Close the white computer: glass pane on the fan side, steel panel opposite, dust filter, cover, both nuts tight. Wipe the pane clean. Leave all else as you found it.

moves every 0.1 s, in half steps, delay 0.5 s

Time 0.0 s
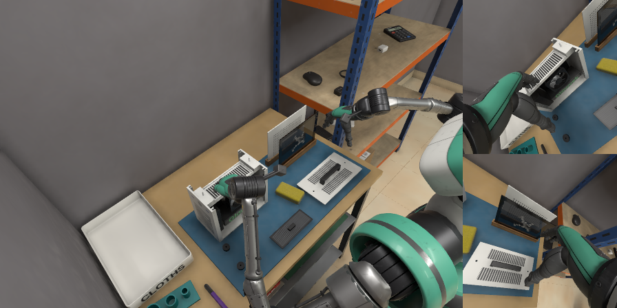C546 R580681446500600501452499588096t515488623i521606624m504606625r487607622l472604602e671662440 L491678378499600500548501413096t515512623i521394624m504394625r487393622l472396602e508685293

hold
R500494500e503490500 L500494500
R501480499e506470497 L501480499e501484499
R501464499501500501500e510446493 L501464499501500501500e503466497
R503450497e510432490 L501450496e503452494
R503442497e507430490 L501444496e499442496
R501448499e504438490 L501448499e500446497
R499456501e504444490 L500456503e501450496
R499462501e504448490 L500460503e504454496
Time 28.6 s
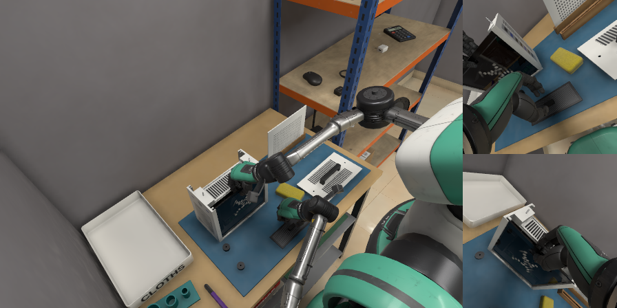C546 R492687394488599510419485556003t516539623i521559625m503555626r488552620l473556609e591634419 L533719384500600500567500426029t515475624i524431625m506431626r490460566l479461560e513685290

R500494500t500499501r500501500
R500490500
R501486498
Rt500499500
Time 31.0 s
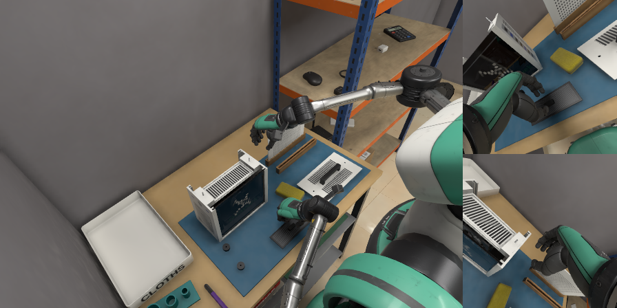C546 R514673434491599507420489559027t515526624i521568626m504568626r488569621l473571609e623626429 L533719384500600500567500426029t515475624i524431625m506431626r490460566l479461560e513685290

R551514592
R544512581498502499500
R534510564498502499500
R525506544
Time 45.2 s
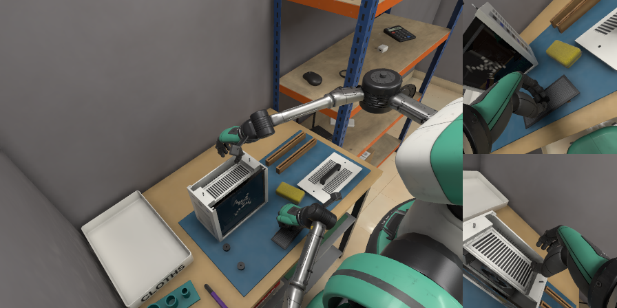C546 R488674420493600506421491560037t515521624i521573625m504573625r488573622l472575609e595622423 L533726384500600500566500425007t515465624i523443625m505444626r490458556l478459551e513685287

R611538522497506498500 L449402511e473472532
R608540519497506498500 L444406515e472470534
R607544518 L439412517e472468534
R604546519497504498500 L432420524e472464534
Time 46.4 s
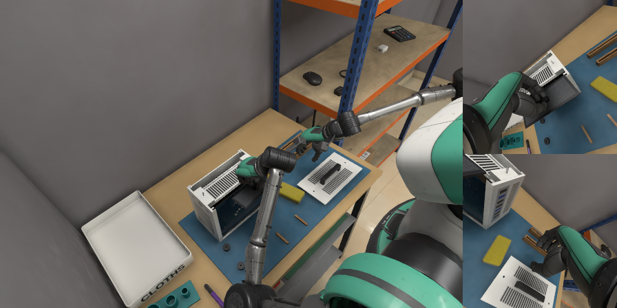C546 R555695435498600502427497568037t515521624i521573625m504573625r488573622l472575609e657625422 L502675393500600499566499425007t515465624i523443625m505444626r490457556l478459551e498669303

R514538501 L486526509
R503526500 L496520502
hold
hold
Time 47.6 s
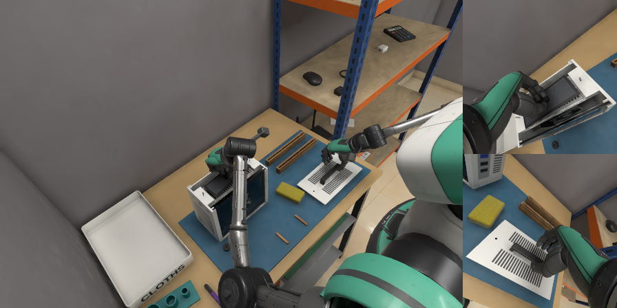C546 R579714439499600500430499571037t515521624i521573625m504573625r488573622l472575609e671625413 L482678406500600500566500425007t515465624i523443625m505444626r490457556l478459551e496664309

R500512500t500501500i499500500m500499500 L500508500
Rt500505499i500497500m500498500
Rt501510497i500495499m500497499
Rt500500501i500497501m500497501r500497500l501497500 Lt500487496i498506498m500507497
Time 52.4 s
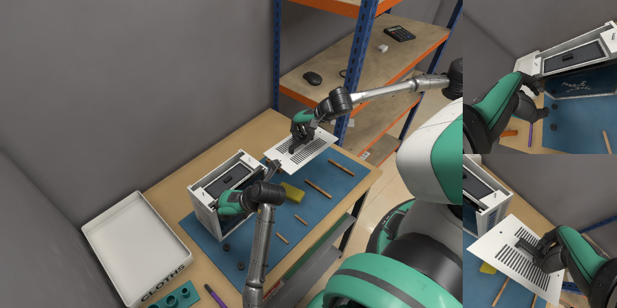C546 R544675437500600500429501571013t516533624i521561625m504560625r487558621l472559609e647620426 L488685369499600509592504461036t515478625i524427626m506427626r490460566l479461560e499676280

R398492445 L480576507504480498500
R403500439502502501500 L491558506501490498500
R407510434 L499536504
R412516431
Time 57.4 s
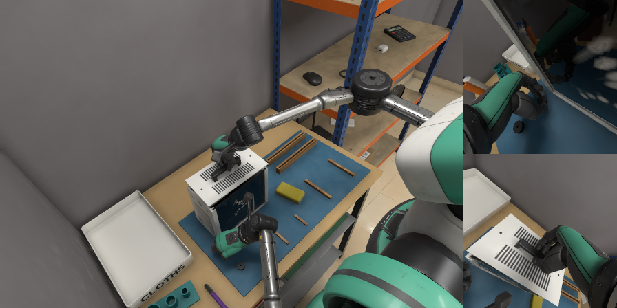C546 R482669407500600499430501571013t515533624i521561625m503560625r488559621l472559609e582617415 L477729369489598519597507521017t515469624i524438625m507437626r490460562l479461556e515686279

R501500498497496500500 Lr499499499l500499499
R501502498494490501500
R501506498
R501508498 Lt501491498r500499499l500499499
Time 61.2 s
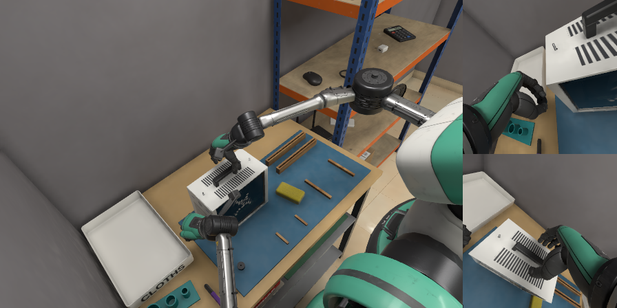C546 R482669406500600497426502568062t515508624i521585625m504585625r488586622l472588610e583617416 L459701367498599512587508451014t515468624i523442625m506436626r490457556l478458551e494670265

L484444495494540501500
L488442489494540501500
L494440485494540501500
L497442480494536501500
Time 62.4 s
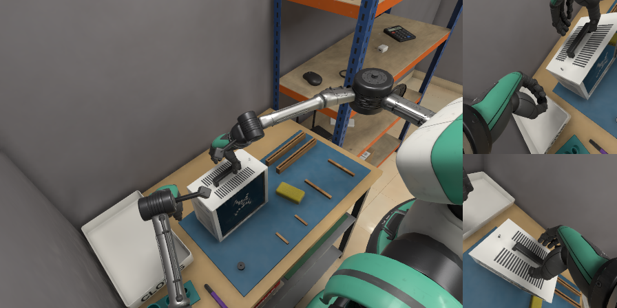C546 R482669406500600497426502568062t515508624i521586625m504585625r488586622l473587610e583617416 L449671366500600501526501403014t515468625i523442625m506436626r490457556l478458551e481652268

Rt500495500i501506501m500504500r500494499
Rt500488501i502513501m501510501r500475489l502484500
Rt500483499i502514500m502516500r502458467l506458486
Rt500486498i502512498m502516500r502464453l506454461
Ri501507498m501511499r502483460l503474455
Rr501497479l500495469
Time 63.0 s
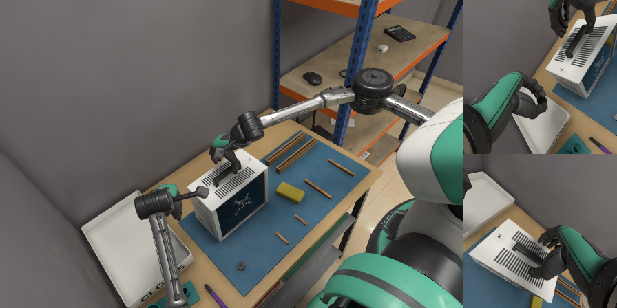C546 R482669406500600497426502568063t515508624i521586625m504586625r488585622l473587610e583617416 L449670366500600500524500403014t515468625i523442625m506436626r490457556l478458551e481651268

Rl499503488
Rr500501497l500501496
R504496488500496500500t500505501i500491501m500494500l501500497
R509492464500488500500t500510501i500486501m500489500r500500499
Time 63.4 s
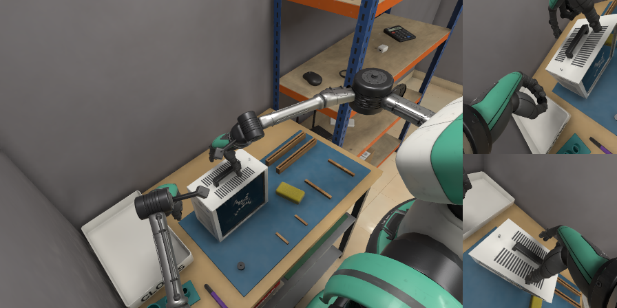C546 R482669406500600497426502568096t515490624i523603625m506604626r490540580l479538582e583617416 L449670366500600500524500403014t515468625i523442625m506436626r490457556l478458551e481651268

R516488439500478500500t500511501i500486500m500488500 L507496508
R520490417500470500500t501512500i500488500m500488500 L516492525
R524500405500466500500t500511500i500488500m500488500 L529490545500496500500
R523516400500464500500t500512500i500487500m500488500 L537488561500494500500
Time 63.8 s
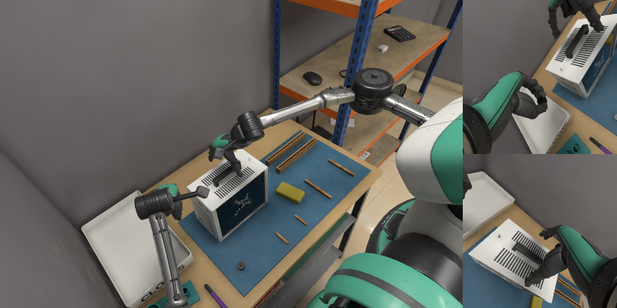C546 R482669406500600497426502567096t515488623i524605624m506606625r490540567l478539561e583617416 L449670366500600500524500403014t515468625i523442625m506436626r490457556l478458551e481651268

R524536403500464500500t500512500i500488500m500488500 L542488570500494500500
R520554407500466500500t500511500i500495500m500488500 L542490570500496500500
R516568416500470500500t500509500i500497500m500495500 L538494562500496500500
R512580424500472500500t500503500m500496500 L531498549499496502500
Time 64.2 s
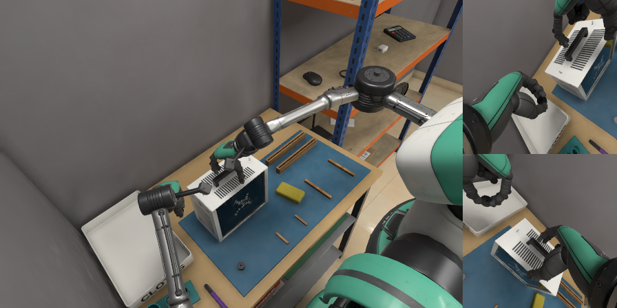C546 R485667393500600498416502554071t515503624i524586625m506591625r490540566l479539560e584616417 L451669369500600500525500403014t515468625i523442625m506436626r490457556l478458551e481652270

R506586432499472502500t500499500i501500500m500499500 L522504534
R502592441499472502500t500503499i500497499m500496499r500500499 L513512520502498501500
R499596449502474501500t500502500i500499500m500499500r499500500 L506514509
R497600455502474501500t500505500i499498500m500498500r500500499
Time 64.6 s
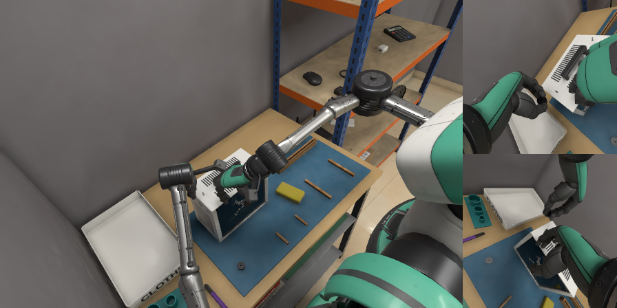C546 R490675373501600499405501532042t515517624i524574625m506575625r490540566l479539560e583619416 L459667383500600500528500404014t515468625i523442625m506436626r490457556l478458551e481653282

R495596461499476502500t500500501i500501500m500501500r500500501
R496588469499482502500t500499500i500501500m500501500 Li500499500
R497574480502488501500
R499556492
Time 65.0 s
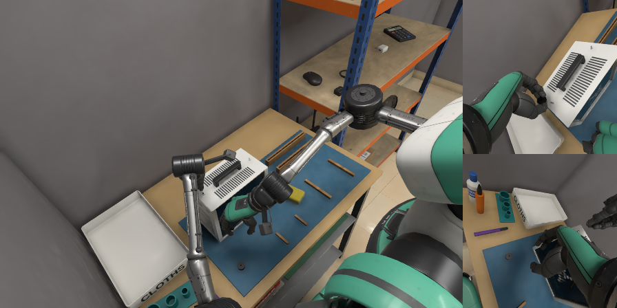C546 R491691361501600499401501515039t515519624i524573625m506573625r490540566l479539560e580627413 L463668389500600500530500405014t515468625i523442625m506436626r490457556l478458551e482653289

R500534497
R500514500499500502500
hold
hold
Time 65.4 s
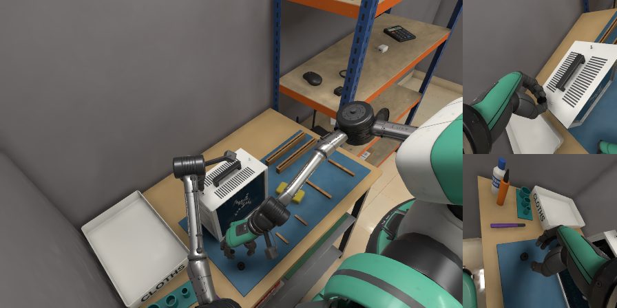C546 R490712353501600499400500498036t515521625i524572625m506573625r490540566l479539560e576637408 L463669389500600500530500405014t515468625i523441625m506436626r490457556l478458551e482654289

hold
hold
R498516503 L500502497505500494500
R495532504 L500502497510500487500
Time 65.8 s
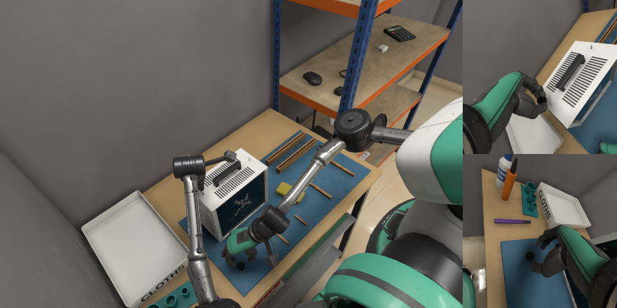C546 R489719352500600500400500496037t515521624i524573625m506573625r490540566l479539560e575641405 L463669389500600500530500405014t515468625i523441625m506436626r490457556l478458551e482654289

R494538501 L498504496513498482500
R496534499 L498504496514498478500
R498530499 L498506493517498475500e504512475
R501526498t500503500i500498500m500498500 L498508493519500475500
Rt500505500i500496500m500496500 L499508494518500476500
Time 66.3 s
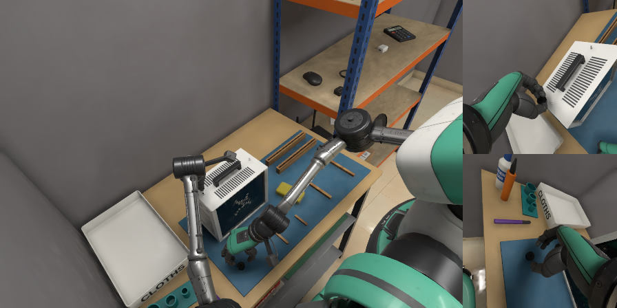C546 R489720352500600500400500496037t515521624i524573625m506573625r490540566l479539560e575642405 L463669389501600501530501405014t515468625i523441625m506436626r490457556l478458551e482654288

R500504500t500505500m500496500 L501506496516500479500
Rt500504500i500496500m500496500 L500504497512498484500
Rt500504500i500496500m500496500 L498504499508498489500
Rt500504500i500496500m500496500
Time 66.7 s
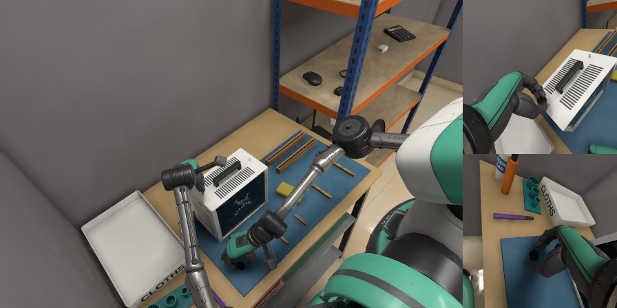C546 R488727353500600500400500496037t515521624i524573625m506573625r490540566l479539560e575646402 L464670389516598511532506405014t515468625i523441625m506436626r490457556l478458551e483657285

Rt500504500i500496500m500496500
Rt500504500i500496500m500496500
Rt500499500i500498500m500495500
Rt500502499m500499500
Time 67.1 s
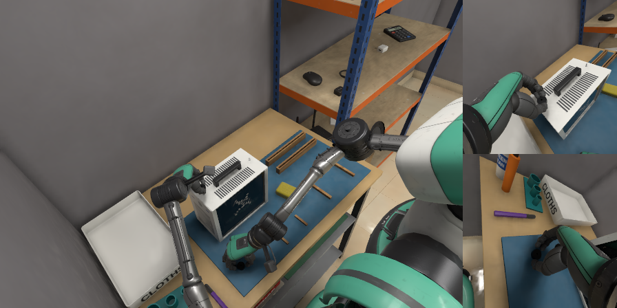C546 R488729353500600500400500496028t515526624i524569625m506569625r490540566l479539560e575647402 L464671388529593521533511406014t515468625i523441625m506436626r490457556l478458551e485660281

Rt501507498i499498499m500499499r500500498l500501499
Rt501512497i499496499m500498498r500500497l501500497
Rt501509498i500497499r500500497l501500497
Ri500496499r500500497l501500497
Rm500496499r500500497 L501504498
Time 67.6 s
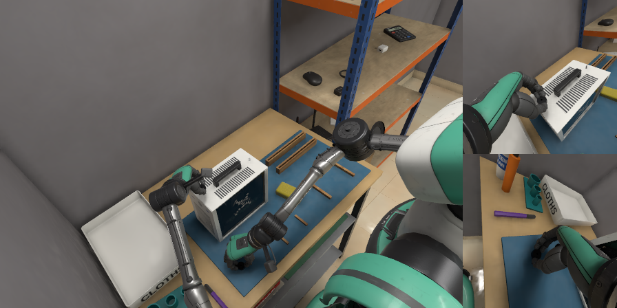C546 R488729353500600500400500496020t515529625i524564625m506563626r490540566l479539560e575647402 L464672388532592524534513407014t515468625i523441625m506436626r490457556l478458551e485660280

Rt500507498r500500497l500500498 L500508500
Rt500508498i499495499r500500497l500500498 L500512500
Rl500501498 L500512500
Rr500501497l500501498 L501512498
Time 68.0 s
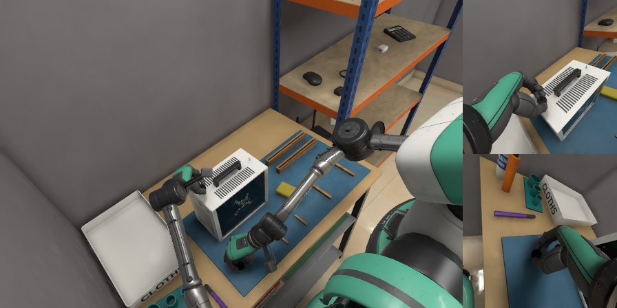C546 R488729353500600500400500496018t515531624i524564625m506563625r490540564l479539557e575647402 L464672388532592524534513407014t515468625i523441625m506436626r490457556l478458551e485660280

Rl500501498 L500512500
Rt501509498m500496498 L500512500
Rr500501499l500501499 L500512500t498488496m500511495
Ri499495498l500501499 L501512498
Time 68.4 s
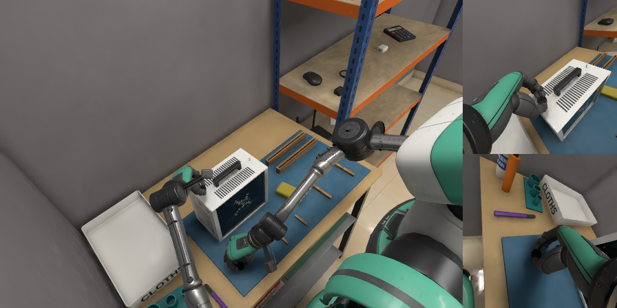C546 R488729353500600500400500496018t515531624i524564625m506563625r490540560l479539555e575647402 L464673388532592524534513407014t515468625i523441625m506436626r490457556l478458551e485661280

Rr499501499
Rt501510497r499501499
Rm500495499r500502499
Lt500490497m500511495
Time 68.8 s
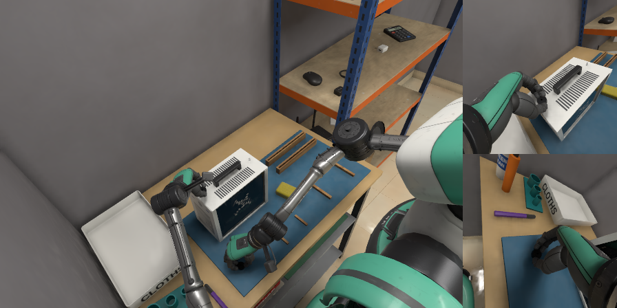C546 R488729353500600500400500496017t515531624i524563625m506563625r490541557l478541552e575647402 L464675388532592524534513407014t515468625i523441625m506436626r490457556l478458551e486662280

R502482501m500495498 Lt500496499m500505498
R502456501 Lt500501500m499500500
R508432513501502498500 Li500499500m500499500
R515418529501506498500 Lt500501500i500498500m500499500
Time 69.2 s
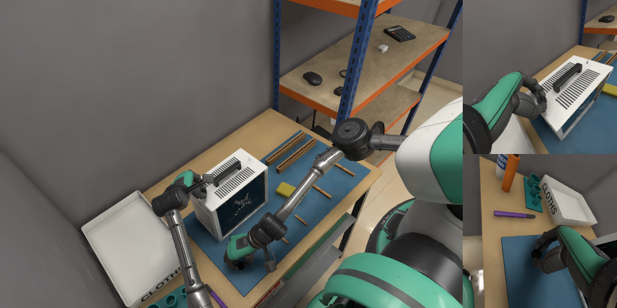C546 R488729353500600500400500496017t515531624i524563625m506563625r490542556l478542551e575647402 L464677388532592524534513407014t514467624i523441625m506435626r490457556l478458551e486662279

R525410547500510500500 Lt500502500i500497500m500498500
R530408556500512500500 Lt500504500i500495500m500497499
R531412561501514498500 Lt500508500i500491501m500494499r500502504l500501501
R530412566500514497500 Lt501507500m500496499r500501504l501502505
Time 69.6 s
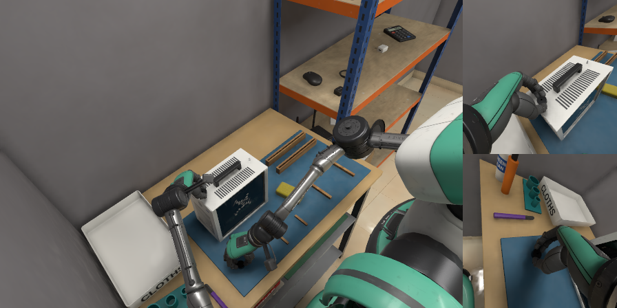C546 R488725353500600500400500497017t515531624i524563625m506563625r490543556l478542551e575645403 L464677388532592524534513407016t514468624i523441625m506434626r490457556l478458551e486662279

R528414569498514499500e554456541 L500500500i500495501m500499500r500502507l500501504
R527416573500514500500 Lm500501500l500501503
R526420575501514498500 L502500501498502503500i501499500r500500503l500500502
R525422579501514498500 L502498501495502506500r500500502
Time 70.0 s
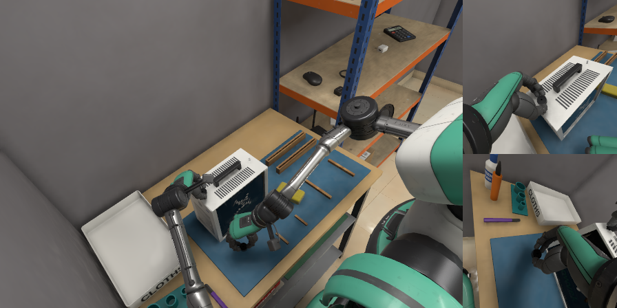C546 R493708361499600500400500502017t515531624i524563625m506563625r490543556l478542551e581634412 L464677388532592524534513407021t514471624i523437625m506431626r490457556l478458551e486662279

R520428586498514499500 L502500504492500511500i500499500r500500502l500500502
R515436592498516499500 L502500504489500514500
R507446596501516498500 L504500505485500519500r500500501l500500502
R501456601501516498500 L504500505484500521500
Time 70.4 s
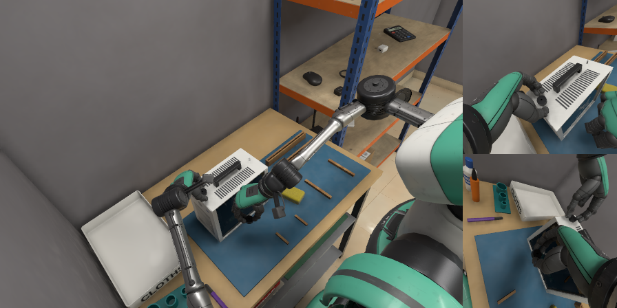C546 R499690375499600500401499512017t515531624i524563625m506563625r490543556l478542551e592625421 L464677388532592524534513407033t515478624i523430626m506428626r490460563l478460556e486662279

R493468605500516500500 L504502505483502522500l501500501
R487480603500518500500t502510497 L502502504483502522500
R488488589500514500500 L502502504484500521500
R490490570502512501500 L502502504487500518500
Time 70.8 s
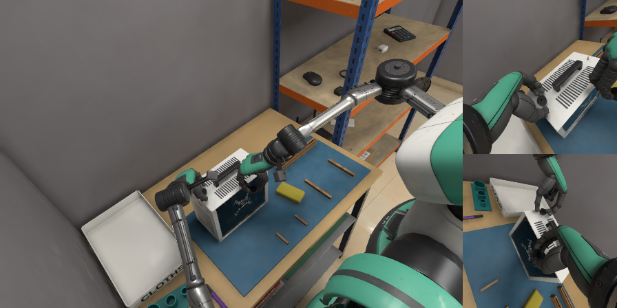C546 R503676392500600499403500523017t515531624i524563625m506563625r490543556l478542551e603617426 L464677388525595519532510406034t515478624i524429626m506428626r490459565l478460558e485661281

R492498547502508501500 L500500503492500514500
R496508525 L500500500496500509500
R498512509
R500506503
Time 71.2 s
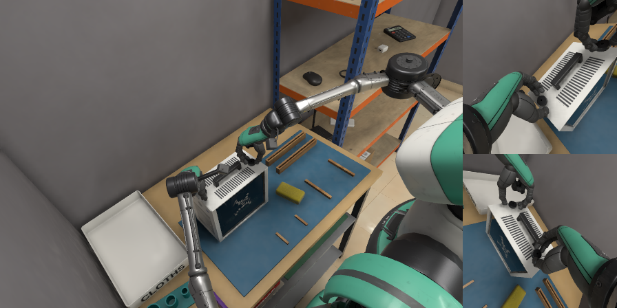C546 R502668413500600499406500534017t515531624i524563625m506563625r490543556l478542551e608615427 L464678389511599507531504405034t515478624i523429626m506428626r490459566l479460559e484658285

hold
Lt500499500i500502500m500502500
Lt500497499m500502499
Lt500499500m500501500
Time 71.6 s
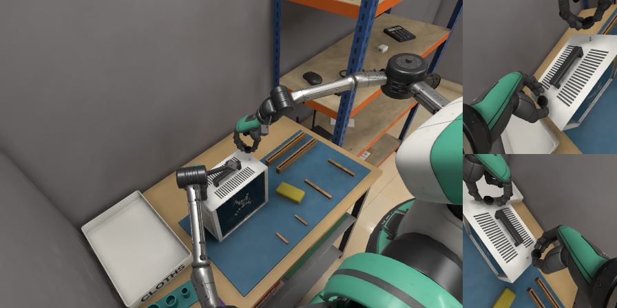C546 R501668424500600500408500539017t516531624i524563625m506563625r490543556l478542551e608616427 L464678389501600501531500405034t515478624i523429626m506428626r490459566l479460559e483657287

Lt500498500i500502500m500502500
Lt501494499i500504499m500503499r500500499l500500499
Lt500499500i501500500m500501500r500500501l500501500
Li500499500r500500501
Ll500500501
hold
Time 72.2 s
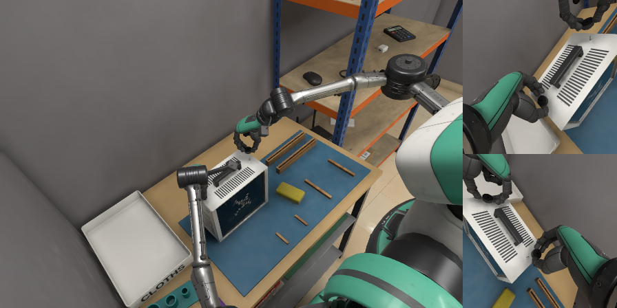C546 R501669424500600500408500539017t516531624i524563625m506563625r490543556l478542551e608616427 L464678389500600500531500405030t515476624i523431626m506430625r490459566l479460559e483657287

R500500500
R501504498
R501508498
R502510497
R502510497
R502510497
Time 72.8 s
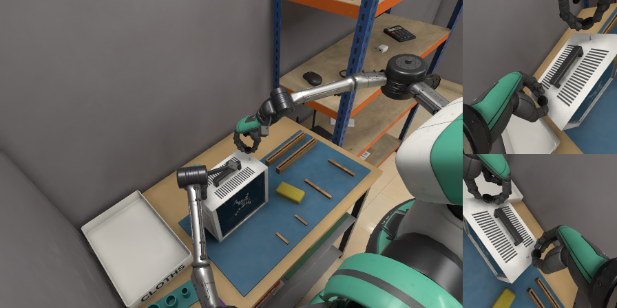C546 R501669424500600500408500539017t516531624i524563625m506563625r490543556l478542551e608616427 L464678389500600500531500405028t515475624i523431625m506431625r490459566l479461560e483657287

R502512497
R502512497
R502512497
R501510498t500510497
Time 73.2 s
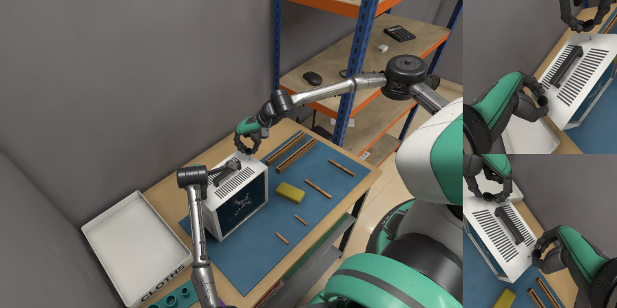C546 R501670424500600500408500539017t516531624i524563625m506563625r490543556l478542551e608617427 L464678389500600500531500405028t515475624i523431625m506431625r490459566l479461560e483657287

R501510498
R500512500
R500512500
R500512500
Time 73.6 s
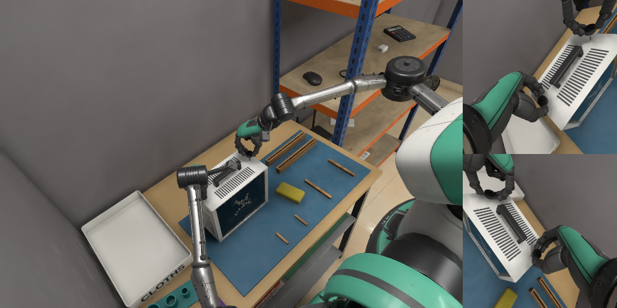C546 R501673423500600500408500539017t516531624i524563625m506563625r490543556l478542551e608618427 L464678389500600500531500405028t515475624i523431625m506431625r490459566l479461560e483657287

R501508498
hold
hold
Rt500509498i499495499
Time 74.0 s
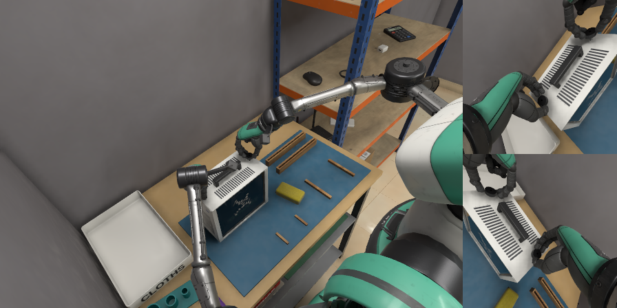C546 R501676423500600500408500539017t515531624i524563625m506563625r490543556l478542551e608619427 L464678389500600501531500405028t515475624i523431625m506431625r490459566l479461560e483657287

Rt500504499i500498499m500498499
Rt500499500i500501500m500501500
hold
Rt500498500i500502500m500502500
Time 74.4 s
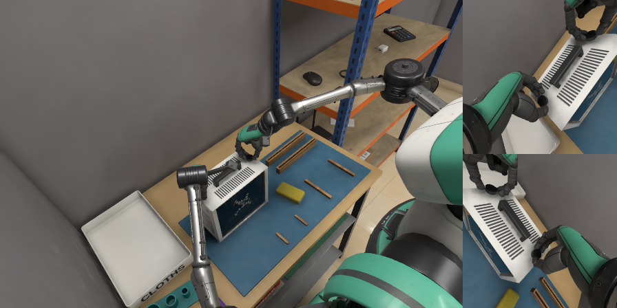C546 R501677423500600500408500539019t515530624i524564625m506563625r490543556l478542551e608619427 L463678389500600500531500405028t515475624i523431625m506431625r490459566l479461560e483657287

Rt500498500i500502500m500502500
Rt500497500i500503500m500503500
hold
Rt500498500m500502500r500498504l500499504
Rt500498500l500499503
Rm500501500r500498506l501498506
Ri499500500l500500503
Rr500500504l500500503
Rr500500502
Rr500500502
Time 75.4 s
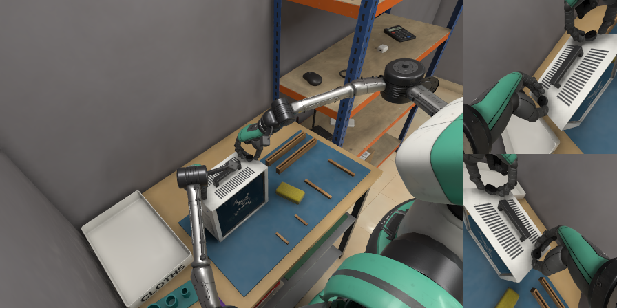C546 R501677423500600500408500539027t515526624i524568625m506568625r490542558l478541553e608619427 L464678389500600500531500405028t515475624i523431625m506431625r490459566l479461560e483657287

Rr500500502l501499502 Lt500499500i500501500m500501500
R510502513t500503500i500499500m500499500 L483500502497500500500
R525506529t500500501i500501500m500500501 L459502504
R515506536t500502500i500499500m500499500 L462500491
R484504528t500499500 L490500470
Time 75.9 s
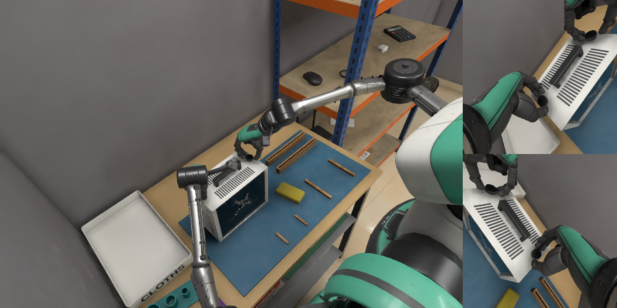C546 R501677423500600500408500539028t515525624i523568625m506568625r490541564l478540557e608619427 L464678389500600500531500405028t515475624i523431625m506431625r490459566l479461560e483657287

R458500486501500498500i500499500 L538498476
R452498434t500499500 L578500504
R479498421 L570500533
R514496442t508506500 L533500545
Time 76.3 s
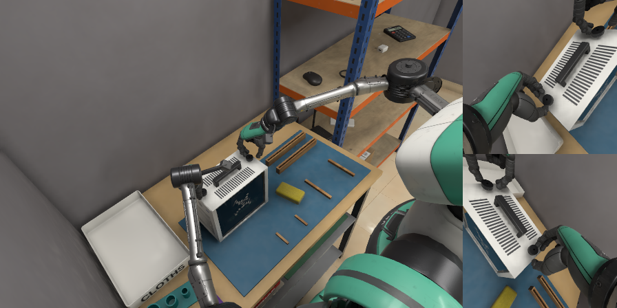C546 R504678427500600500408500539028t515526625i524570625m506568626r490541566l479539560e610620428 L458679390500600499531499405027t515474624i523432625m506432625r490459566l479461560e483656288

R542498507e542490511 L471498525
R547500563t501501500 L424498495
R520500576m500499500 L429500464
R486502552m499496499 L464498452t494496500
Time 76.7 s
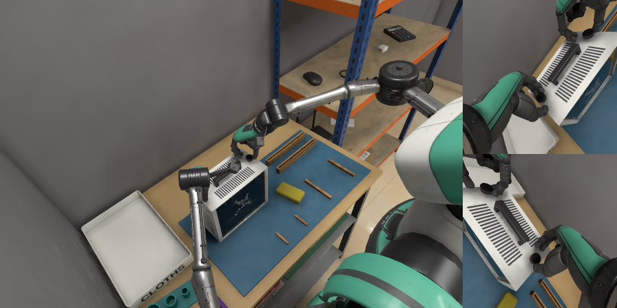C546 R498678424501600500408501540032t508520624i523568625m506567625r490541566l479539560e604620426 L464678387500600500531500405029t515474624i523429626m506431626r490459566l479461560e483657285

R459500491i500497500 L531502476t497497500
R453500436 L576500505t499499500
R481498425 L573500533
R516496442t508506500 L535500544
